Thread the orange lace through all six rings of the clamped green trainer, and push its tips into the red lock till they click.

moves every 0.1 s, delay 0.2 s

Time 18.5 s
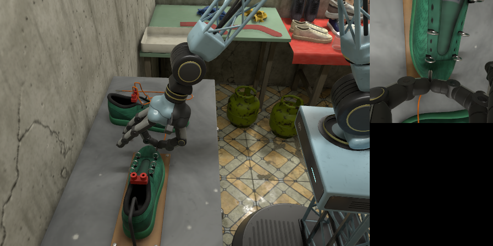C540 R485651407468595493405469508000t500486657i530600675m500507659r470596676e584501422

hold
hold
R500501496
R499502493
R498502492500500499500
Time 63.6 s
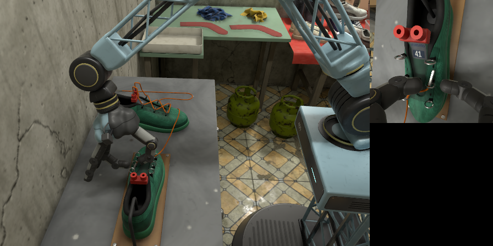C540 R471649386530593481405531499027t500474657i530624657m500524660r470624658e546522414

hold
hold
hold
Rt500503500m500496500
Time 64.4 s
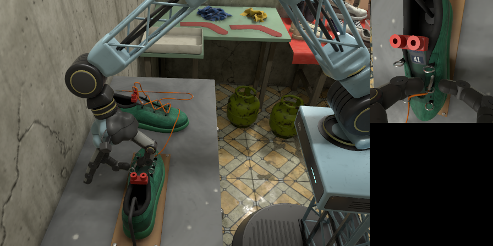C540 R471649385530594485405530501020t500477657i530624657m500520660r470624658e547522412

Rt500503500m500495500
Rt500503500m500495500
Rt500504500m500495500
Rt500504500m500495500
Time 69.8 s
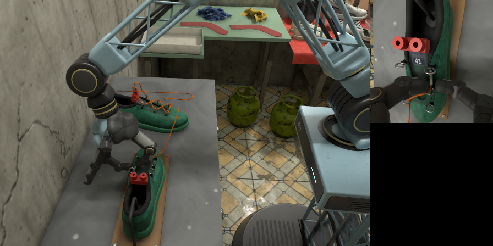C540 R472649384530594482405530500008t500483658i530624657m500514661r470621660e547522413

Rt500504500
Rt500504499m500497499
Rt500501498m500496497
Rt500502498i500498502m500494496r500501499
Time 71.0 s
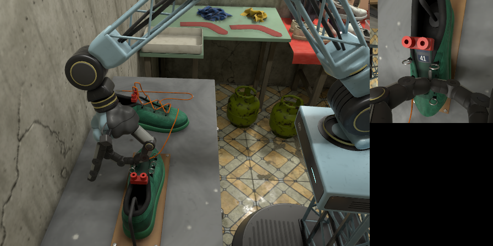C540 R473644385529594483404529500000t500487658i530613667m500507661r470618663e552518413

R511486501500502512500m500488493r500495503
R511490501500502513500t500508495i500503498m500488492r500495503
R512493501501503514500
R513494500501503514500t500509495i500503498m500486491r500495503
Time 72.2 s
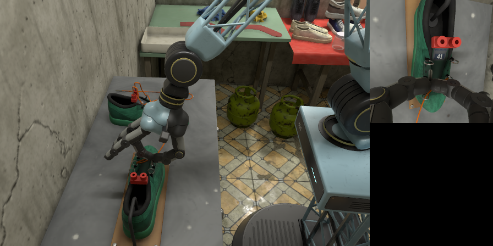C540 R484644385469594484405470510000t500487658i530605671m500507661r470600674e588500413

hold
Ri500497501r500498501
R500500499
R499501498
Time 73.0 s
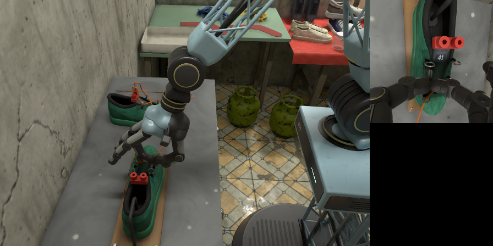C540 R483645384468594484405470510000t500487658i530596676m500507661r470595676e586500412

R500499494
R500498494496500500500
R500499493493499500500
R500501494492500500500
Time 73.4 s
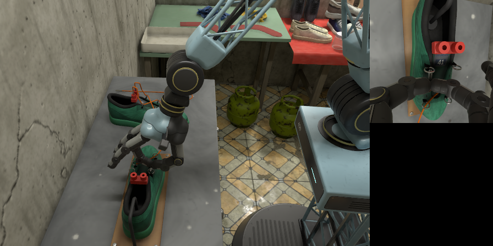C540 R483646382468593483405470511000t500487658i530595676m500507661r470595676e585500413

R500501494493500501500
R500500496495500501500
hold
hold
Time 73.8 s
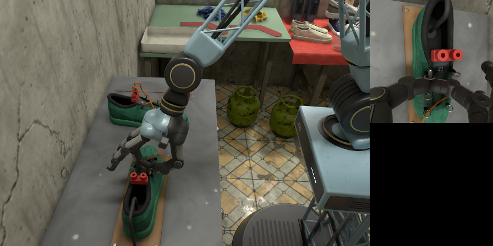C540 R483646380468591474406470514000t500487658i530595676m500507661r470595676e584501418

hold
hold
R500500498t500508495i500507497m500488491r500506497
Rt500500498i500517491m500499497r500516491
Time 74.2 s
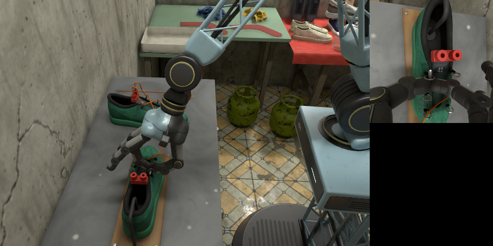C540 R483646380467591473406470514000t500487658i530595676m500507661r470595676e584501418

Rt500495499i500522487m500508499r500524485
Rt500493500m500510500r500521486
Rt500493501i500515489m500510501r500514489
Rt500495501m500505501r500507494
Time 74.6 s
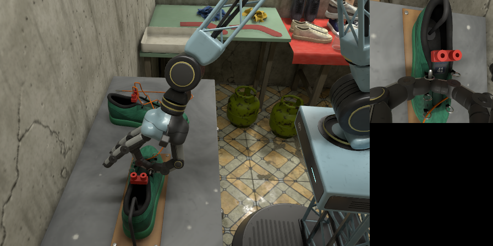C540 R483646379467590473406470514002t500485657i530613666m500510659r470614666e584501418

Rt500496501m500501500r500504496
hold
R500501502t500499500i500501499
R500502504499500500500t500502500r500504496
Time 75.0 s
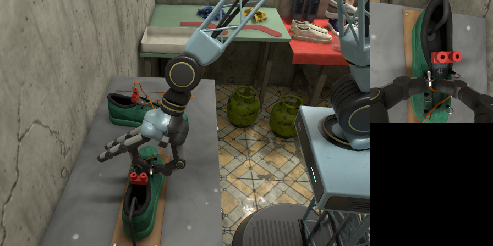C540 R483646379468591473406470514015t500479658i530624658m500517660r470623659e584501418

R500503505498500500500r500503497
R500503506498500500500
R500502505498500500500
R500502504498500500500
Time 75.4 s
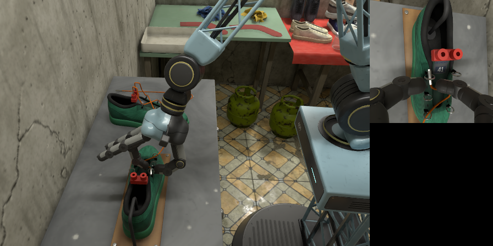C540 R483647380468590471406471515014t500480658i530624657m500517660r470621660e583501421

R500501504r500503497
R500500501499500500500
hold
Rr500503497
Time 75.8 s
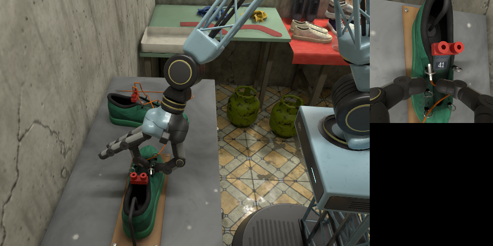C540 R483647382468589469405471515013t500481658i530624657m500517660r470620661e582502423

R499500501t500501500m500499500r500505495
R499499500t500505500m500495500
R499499499
R499499499t500505500m500495500
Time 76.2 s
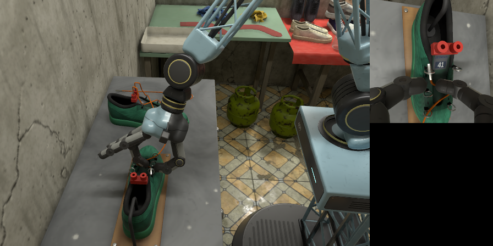C540 R483647382468589469406471516011t500482658i530624657m500516660r470619662e582502423

Rt500504500m500495500
Rt500504500m500495500
Rt500504500m500495500
Rt500504500m500495500
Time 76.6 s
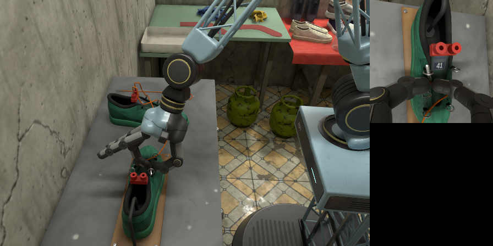C540 R482647382468589469406471516000t500487658i530624657m500509660r470619662e582502423

Rt500505499m500494499
Rt500501499m500498499
Rt500503497i500498502m500494496r500504496
R501499499t500504497i500494505m500493496r500501499
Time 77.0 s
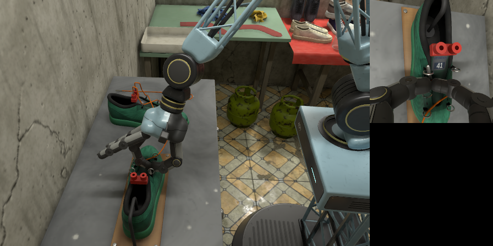C540 R482647382468589469406471516000t500489659i530624657m500508662r470619662e582502423

R503498497i500493506m500493496r500499501
R503498496i500493506r500498501
R503498496t500503498i500492506m500495497r500498501
R502498497i500495504
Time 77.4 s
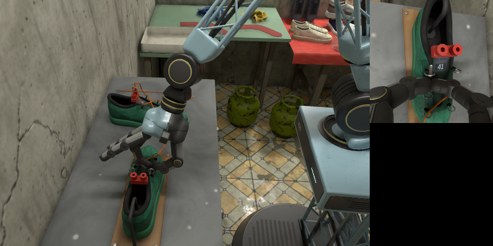C540 R483647381468589469406471516000t500489658i530618663m500507661r470616664e583501422

Ri500498501
Ri500499501
hold
Ri500498501
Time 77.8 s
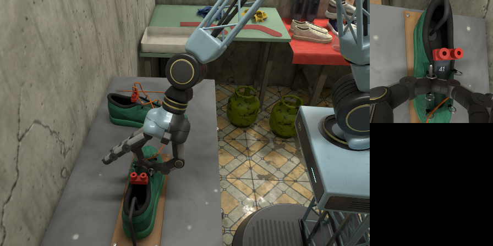C540 R484646380468589469406471516000t500489658i530613666m500507661r470609669e584501422

R500500500i500501499
Rr500503498
Rt500499499i500505496m500499498
Rt500492499i500508494m500509499r500513490
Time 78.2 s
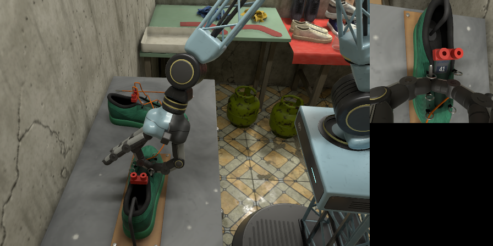C540 R484646380468589469406471516000t500489658i530613666m500507661r470609669e583501422

Rt500486501i500510492m500516499r500510492
Rt500487500i500508493m500515500
Rr500506494
Rr500506495
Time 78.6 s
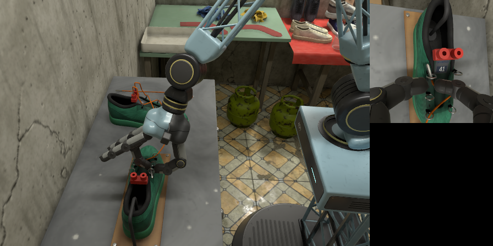C540 R484646380468589469406471516019t500478659i530623658m500520660r470619662e583501422

Ri500503497
Ri500504496
hold
hold
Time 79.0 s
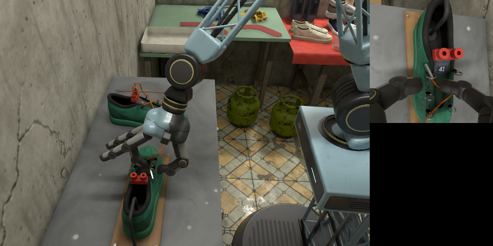C540 R484646380468589469406471516027t500474658i530622660m500524660r470625657e583501422

R500500496502500500500
R500499492504500500500
R500498489505500500500
R499498490505500499500
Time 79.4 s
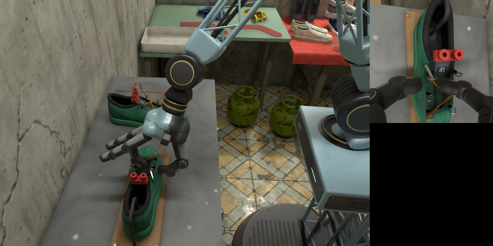C540 R484646378468590471405471515027t500474658i530622660m500524660r470625657e584501419

R499499491505500499500
R500499491504500500500
R500499494503500500500
R500499498
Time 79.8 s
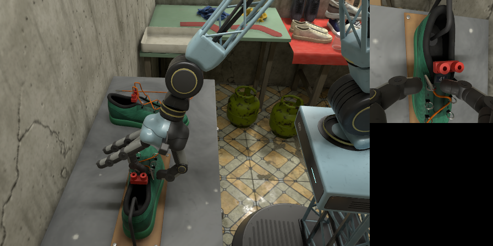C540 R483645374468592477405471513027t500474658i530622660m500524660r470625657e584501413

hold
hold
R502501500505497504500t500502500i500503497m500499500
R502501501509493507500t500505500m500495500
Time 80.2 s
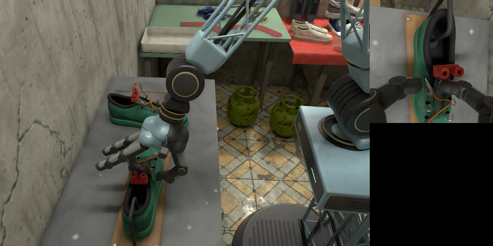C540 R483645374469593479405471512027t500474658i530622660m500524660r470625657e584501411

R503500500511492508500t500505500
R502500501511493508500t500504500m500495500
R501500500507496505500t500503500m500495500e506498490
Rt500503500m500495500
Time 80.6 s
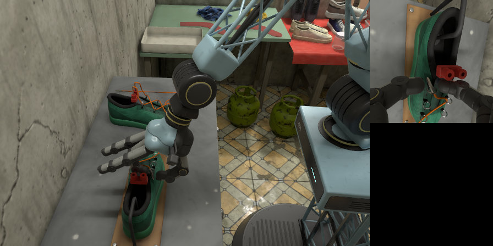C540 R484646374460591488409460497018t500478658i530621660m500519660r470625657e588500405

R500501502t500503500m500495500
Rt500504500m500495500
Rt500504500m500495500
Rt500504500m500495500
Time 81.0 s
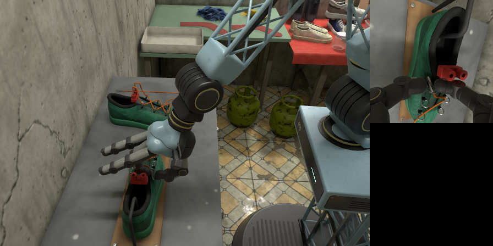C540 R484646374459591490409458496009t500481658i530621660m500514660r470625657e589499405

Rt500504500m500495500
Rt500505500m500499500
Rt500500499m500499499
Rt500503497i500502498m500492496r500498501
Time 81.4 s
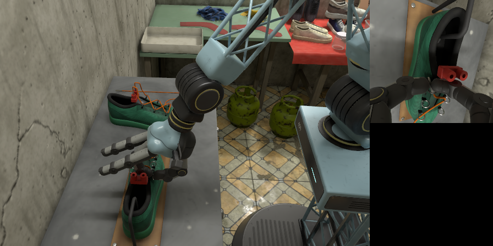C540 R484646374459591490409458496001t500485659i530621660m500510661r470625657e589499405

Rt500507494i500499501m500485491r500495504
Rt500505497i500497503m500490495r500493506
R500499500496501499500t500503498i500497502m500496498r500492506
R499498500492503497500r500492506
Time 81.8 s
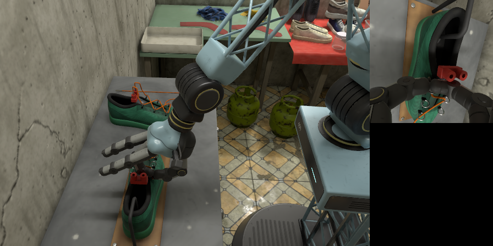C540 R484646374459591490409458496000t500486657i530619662m500507659r470620661e589499405

R498498501491504496500i500498501r500495503e495501515
R499498500490504495500t500501499i500497502m500498499r500497502e495501513
R499497499488504494500r500501500e494501515
R498496501486505494500t500502499i500499501m500497499e494502516
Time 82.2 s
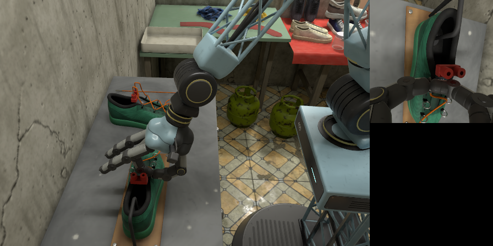C540 R484645374463591481407464505000t500486657i530615665m500507659r470612666e587500411

R498495500485504495500r500501499e494502517
R500494499484501496500t500503499i500501499r500503497e494502517
R500493500484499496500i500499500m500496498r500503498e493502515
R500492501485496494500t500504498i500499501m500495497r500499501e489505515
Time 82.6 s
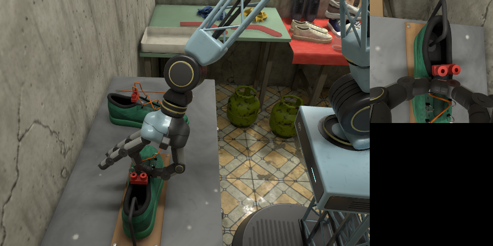C540 R484643373469588463405474517000t500486657i530614665m500507659r470614666e584500417

R501491500485494492500i500498501m500493496e485506515
R501489499487493491500t500505498i500497502r500499500e484507513
R502487497489492490500i500497502m500491495
R503486495492492490500t500506497i500497502m500490494r500505496
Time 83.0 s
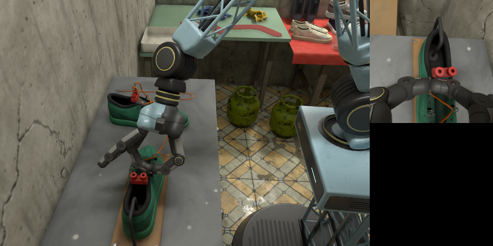C540 R484639372482580444402487514000t500487657i530612667m500507660r470611668e579503423

R504486493495493491500i500497502m500489494r500504497
R507481486497495495500
R511475479500495498500t500507496i500496502m500488492r500503498
R518470471504490500500i500493504m500489493r500501500e520491481
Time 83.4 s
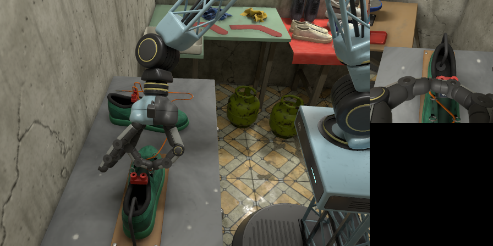C540 R486632369497577436400500505000t500487658i530609669m500507660r470611668e576504424

R525469466508484500500t500505497i500492505m500491494r500499501
R533473466512477502500t500506497i500492504m500489493r500497502
R539478470514471503500t500508496i500493503m500487492r500496503
R543487475514468505500t500509495i500495502m500485490
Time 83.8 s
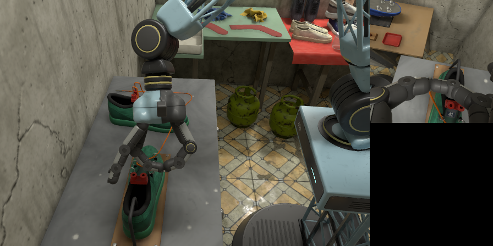C540 R497619355510583446402500482000t500487658i530601674m500507660r470611668e585500416

R544497478514468507500t500510494m500484489r500498501
R542509478515470512500t500509495i500498501m500485490
R536520477515474516500t500510494m500484489
R526533480515484519500t500511494m500482488
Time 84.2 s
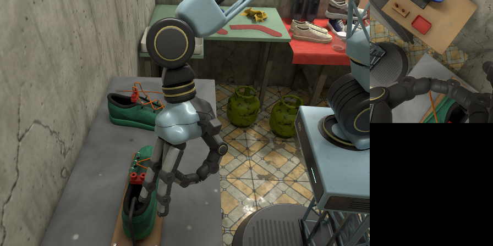C540 R516618346518594473421497439000t500487658i530596675m500507660r470605672e594498409

R517543486513493522500t500511493m500481487
R509549493506498517500
R502553499500500509500
R494556506
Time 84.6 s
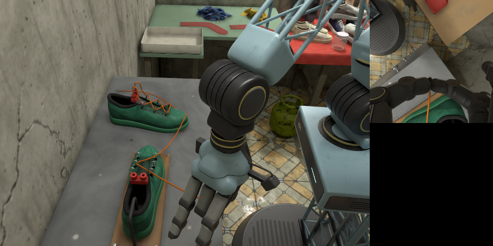C540 R524636339494599491433490426000t500487658i530595676m500507660r470602674e598497404

R490555509498500501500
R490549510
R489542512
R490534510
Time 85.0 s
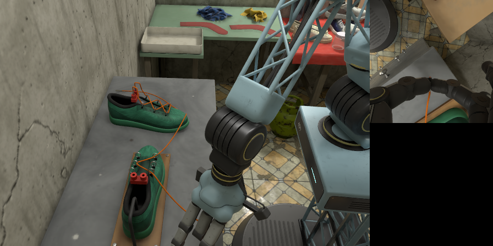C540 R520659342492599489434487426000t500487658i530595676m500507660r470602674e582502399

R492525508
R496514505
Rt500510494i500499501m500482488
Rt500507497i500498501m500487492r500505497
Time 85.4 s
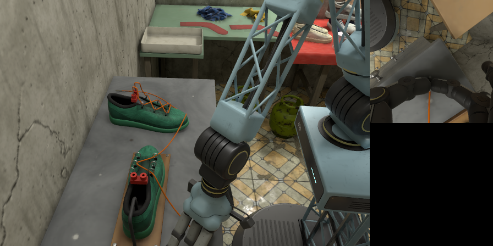C540 R517670345492599489434486426000t500487658i530595676m500507660r470602674e572507397

Rt500505498m500490494
Ri500499500
Rt500505497i500501500
hold
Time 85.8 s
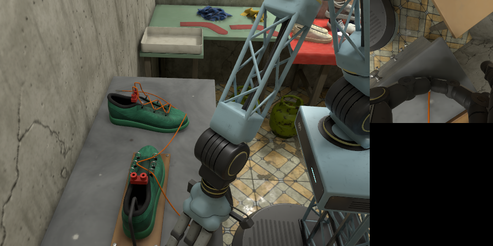C540 R517670346491599489434486426000t500487658i530593677m500507660r470607671e573507397

hold
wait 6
R507493498
R515485495
R526480492
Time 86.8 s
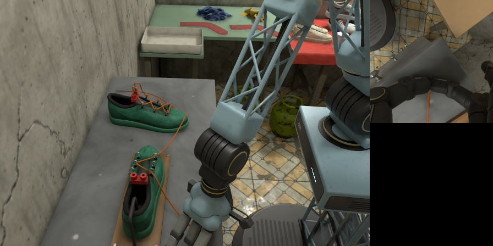C540 R518669345491599489434486427000t500487658i530595677m500507660r470607671e574506397

R534480489
R538483488
R538487488
R532492490r500501499
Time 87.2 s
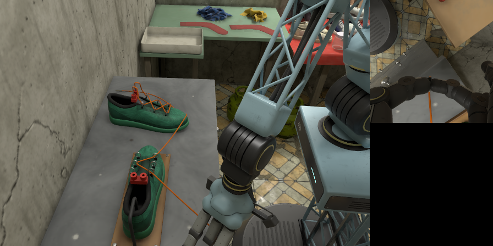C540 R532661341491599489434486427000t500487658i530595677m500507660r470607671e588501398

R524495492
R514498496
hold
hold
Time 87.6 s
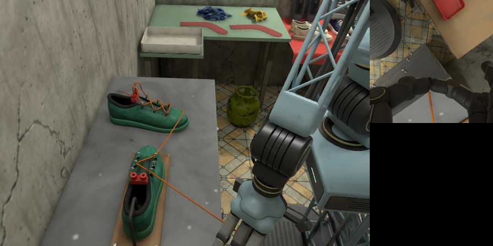C540 R543658337491599489434486427000t500487658i530595677m500507660r470604673e595498398

hold
hold
R500500500
hold
hold
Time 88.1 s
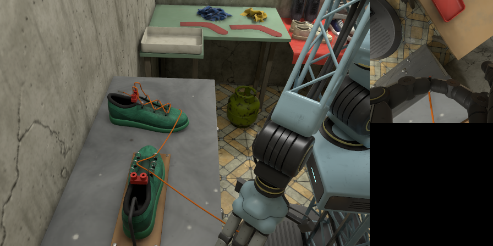C540 R543658337491599489434486426000t500487658i530595677m500507660r470603673e595498398

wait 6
R491496503
R480494507
R469495510
R464500512
R462508512
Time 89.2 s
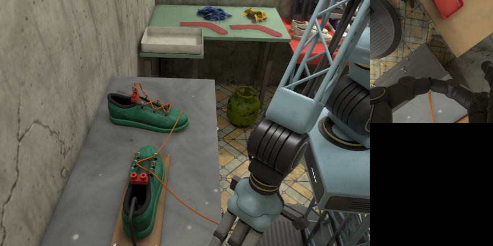C540 R537657339491599489434486426000t500487658i530595677m500507660r470603673e592499400

R464516512
R472522509t500506497m500489493
R482524506t500507496m500487491
R491522503t500508495m500486490
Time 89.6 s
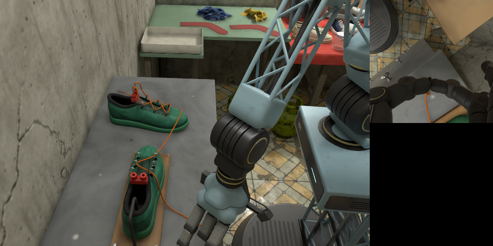C540 R521661344492599489434486426000t500487658i530595677m500507660r470603673e579504399

R496517501t500509495m500484489
R499509500m500485490
Rt500505497i500499500m500490493r500504497
Rm500489493
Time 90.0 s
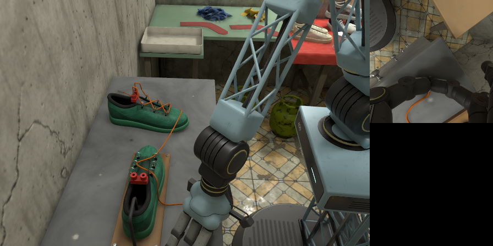C540 R517670345492599489434486426000t500487658i530595677m500507660r470603673e573507397

Rm500490493
Rt500504498m500492495r500505497
R500500501t500501499m500497498r500503499
R499500501t500499500m500501500r500501499
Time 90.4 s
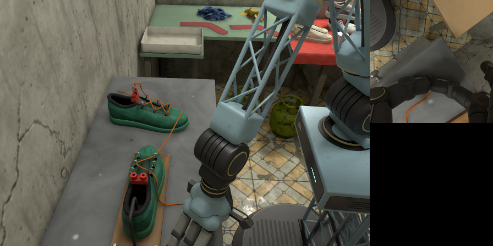C540 R517670345491599489434486426000t500487658i530593677m500507660r470602674e573507397

hold
Rt500499500m500501500r500497502
Rt500498500m500502500r500497502
Rt500496500i500506497m500504500r500502499
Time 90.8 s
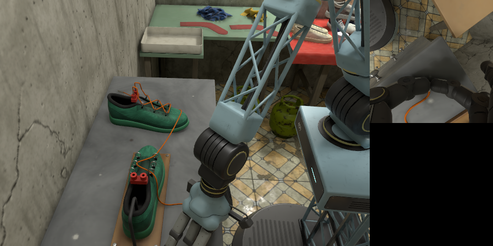C540 R517670346491599489434486426000t500486658i530594677m500508660r470603673e573507397

Rt500492500i500514493m500508500r500511493
Rt500487501i500520489m500511500r500516489
Rt500485502i500520488m500510500r500511492
R500499501t500487501i500516489r500512491
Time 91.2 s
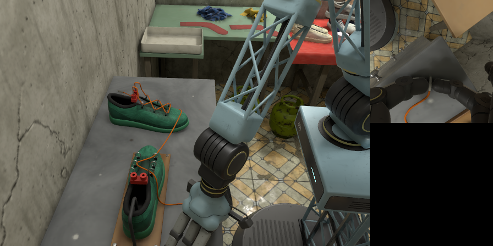C540 R517670346491599489434486426012t500480657i530606670m500515660r470611669e573507397

R500489501i500510492
R500476502t500494500i500506495
R498462506t500502500i500504496
R496453510t500507500r500505496
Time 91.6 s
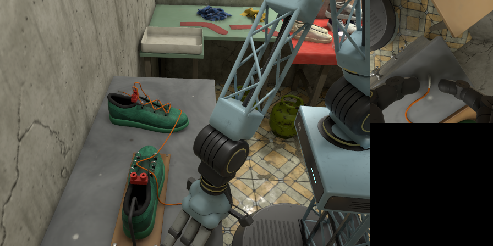C540 R517665346491599489434486426030t500468658i530621660m500521660r470620661e577505399

R493448517t500508500
R490446524
R486448531
R484452537500501500500
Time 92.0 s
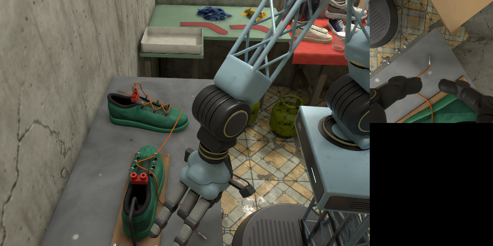C540 R514643353491599489434486427023t500475658i530624657m500521660r470624658e593498407

R482457542501505499500
R480462546501511499500
R478468550501522499500
R478472552501532498500
